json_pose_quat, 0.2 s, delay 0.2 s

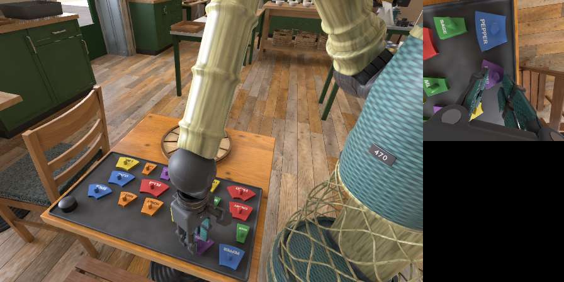R 665 -49 785, 0 0 -100, 88 47 0, 30. Base. Camera 742 229 1299, -30 -74 -61, -93 36 3
{"arm": {"position": [0.665, -0.049, 0.785], "rotation": [0.002, 0.514, 0.857, 0.001], "gripper": 0.030}, "base": [0.000, 0.000, 0.000]}

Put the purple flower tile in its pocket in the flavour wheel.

{"arm": {"position": [0.665, -0.049, 0.786], "gripper": 0.000}}
